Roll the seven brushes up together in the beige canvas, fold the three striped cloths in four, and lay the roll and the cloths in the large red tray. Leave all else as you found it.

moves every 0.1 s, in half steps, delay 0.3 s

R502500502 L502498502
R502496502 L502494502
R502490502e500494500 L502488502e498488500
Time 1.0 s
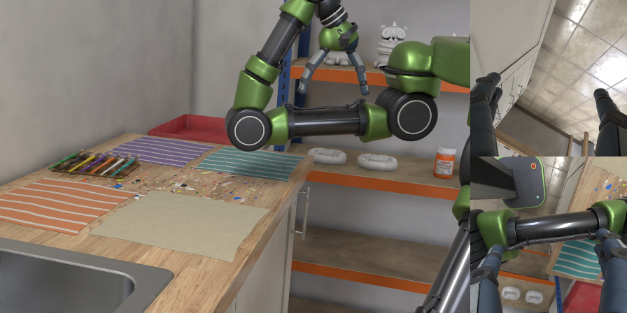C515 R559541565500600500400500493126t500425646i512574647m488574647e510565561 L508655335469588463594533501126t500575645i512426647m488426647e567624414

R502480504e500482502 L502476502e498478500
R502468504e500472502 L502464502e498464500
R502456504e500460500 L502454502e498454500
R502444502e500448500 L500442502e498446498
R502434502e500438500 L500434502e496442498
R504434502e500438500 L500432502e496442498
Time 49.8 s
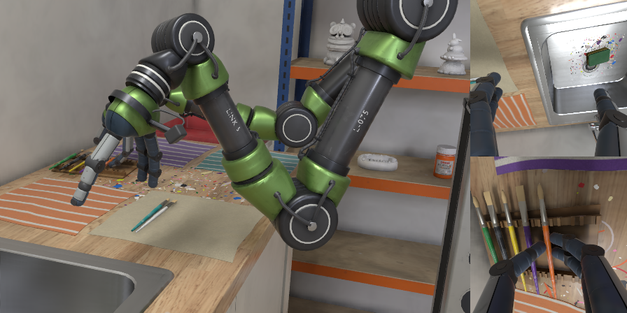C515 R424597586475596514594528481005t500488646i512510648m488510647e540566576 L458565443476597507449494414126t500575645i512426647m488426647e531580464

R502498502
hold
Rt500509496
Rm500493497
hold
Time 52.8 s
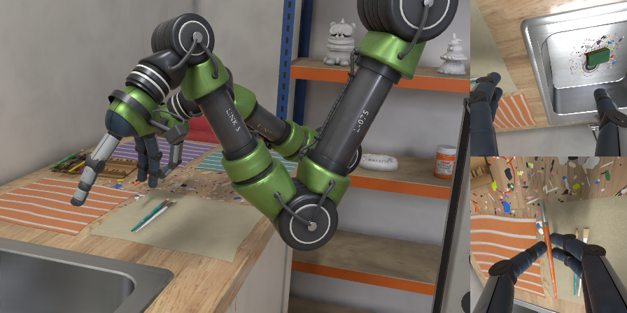C515 R460586530471595509592530474003t500490645i512509647m488510646e561577557 L458565443476597507449494414126t500575645i512426647m488426647e531580464

R524522442
R517524455
R512522467
R509516477
R505510488
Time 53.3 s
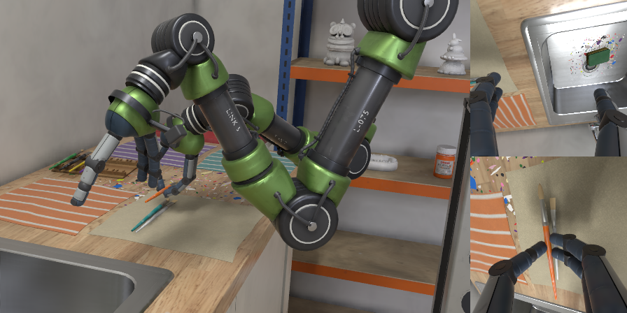C515 R468589515471595507591530472003t500490645i512509647m488510646e565577552 L458565443476597507449494414126t500575645i512426647m488426647e531580464

hold
hold
hold
R502508500504504498500
R502516500510508497500
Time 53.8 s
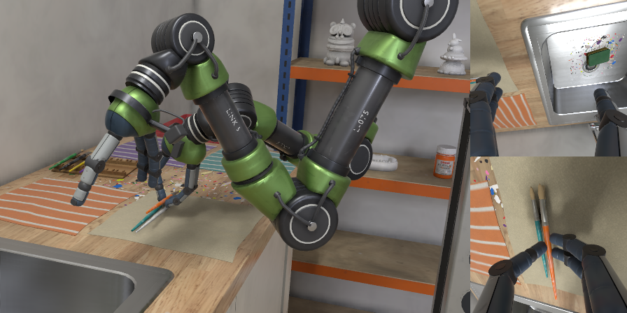C515 R469593510471596507591530472003t500490645i512509647m488510646e565577550 L458565443476597507449494414126t500575645i512426647m488426647e531580464

R502520498512510495500
R502518498512510497500
R502512500510508497500
R502510500508506497500
R502504502
hold
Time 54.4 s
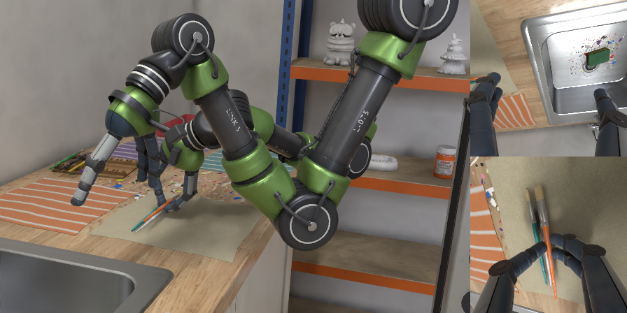C515 R469596510474596514590529469003t500490645i512509647m488510646e564576548 L458565443476597507449494414126t500575645i512426647m488426647e531580464

hold
Rt500506497i500493497m500495498
Rt500502499i500498499m500498499
Rt500499500i500501500m500501500
Rt500498500i500503500m500502500
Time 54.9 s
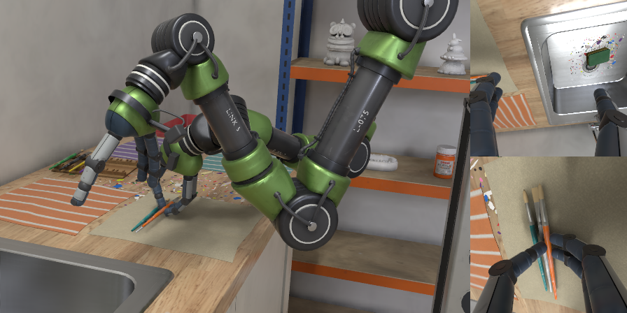C515 R469597510475595518590529468003t500490645i512509647m488510646e563575547 L458565443476597507449494414126t500575645i512426647m488426647e531580464

Rt500497500i500503500m500504500
Rt500496500i500504500m500504500
Ri500504500
hold
hold
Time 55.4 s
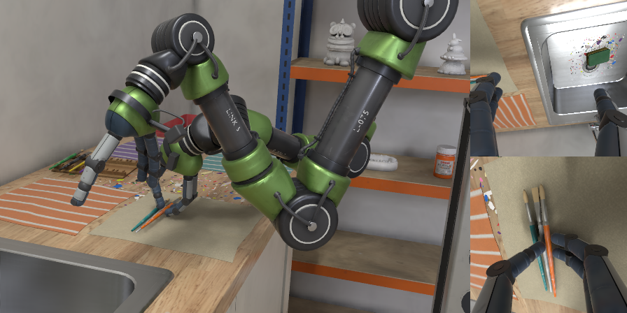C515 R469597510475595518590529468008t500487645i512512647m488512646e563575547 L458565443476597507449494414126t500575645i512426647m488426647e531580464

Rt500499500m500501500
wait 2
R502492502
R502482502
R502472502
R502466502
R497462510
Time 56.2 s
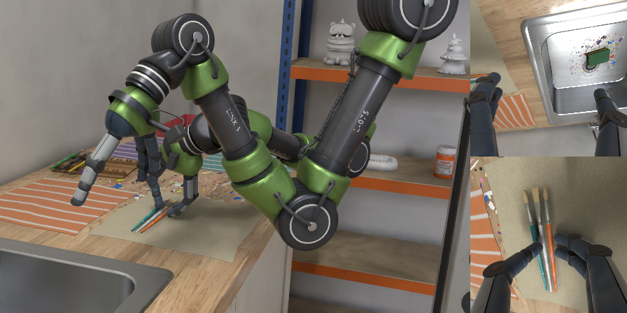C515 R469597510475595518590529468016t500483645i512516647m488516646e563575547 L458565443476597507449494414126t500575645i512426647m488426647e531580464

R493462520
R484464537
R479468549
R470476562
R465482571
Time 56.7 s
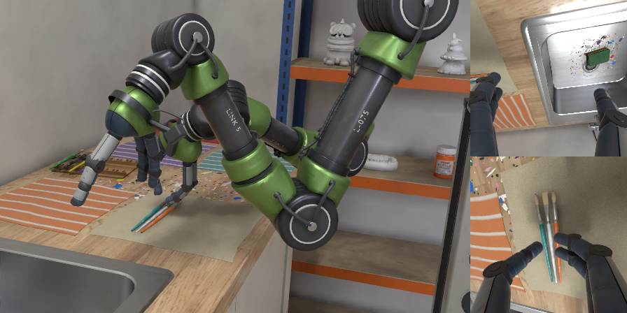C515 R468590512475595518590529468016t500483645i512516647m488516646e562574546 L458565443476597507449494414126t500575645i512426647m488426647e531580464

R457490575500498502500
R449494580500496502500
R441496584500494502500
R434496589502492502500
R430496589502492502500
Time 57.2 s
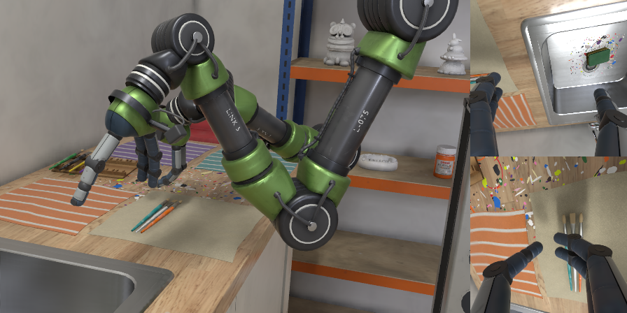C515 R462586523475595517590529468016t500483645i512516647m488516646e558574550 L458565443476597507449494414126t500575645i512426647m488426647e531580464

R428496587502492502500
R426496587500492502500
R426498587
R426496587500494502500
R428498587500494502500
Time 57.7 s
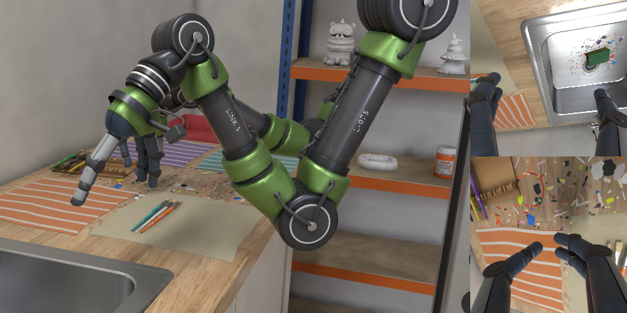C515 R448586541474595517591530473016t500483645i512516647m488516646e552572557 L458565443476597507449494414126t500575645i512426647m488426647e531580464

R430496589502492502500
R432498591502492502500
R438496592500492502500
R446496592500494502500
R456498587500494502500
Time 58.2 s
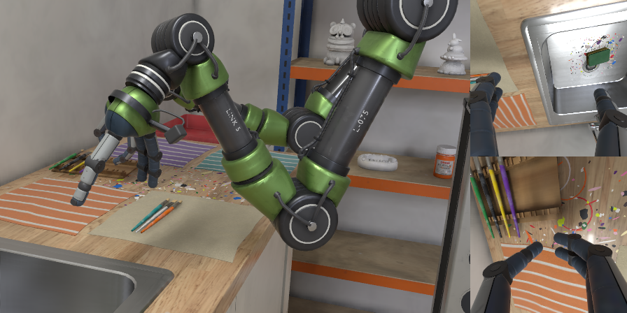C515 R431586560473595516593530478016t500483645i512516647m488516646e543567563 L458565443476597507449494414126t500575645i512426647m488426647e531580464

R466502584
R475508578
R483514571500498502500
R490524555500498500500
R495530540498500498500
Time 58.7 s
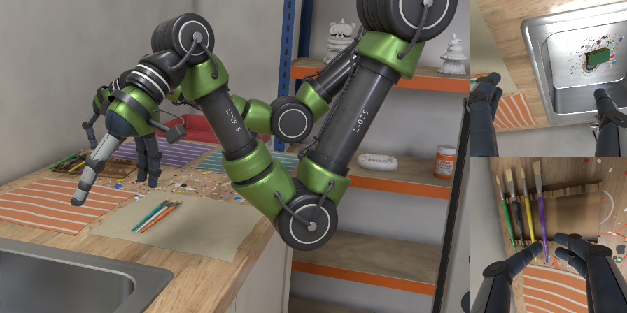C515 R420586578472595515593531482016t500483645i512516647m488516646e536562571 L458565443476597507449494414126t500575645i512426647m488426647e531580464

R499534522496500496500
R501536512496502494500
R502532504
R502526502
R502518502
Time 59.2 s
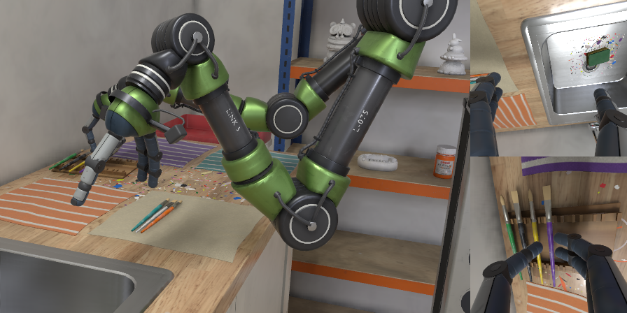C515 R418592587473595514594529482016t500483645i512516647m488516646e534561576 L458565443476597507449494414126t500575645i512426647m488426647e531580464

R504512502
hold
hold
R502498500
hold
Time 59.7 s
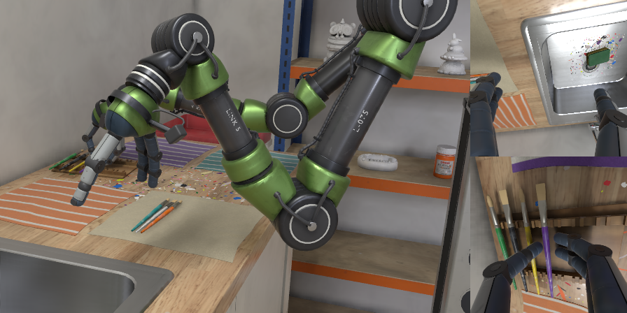C515 R418597588475596513594527481016t500483645i512516647m488516646e534561577 L458565443476597507449494414126t500575645i512426647m488426647e531580464

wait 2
Rt500504500i500495500m500497501
Rm500496500
Rt500504500i500495500m500496500
Rt500505500i500494500m500495500
Ri500494500m500495500
Rt500499500i500499499m500495500
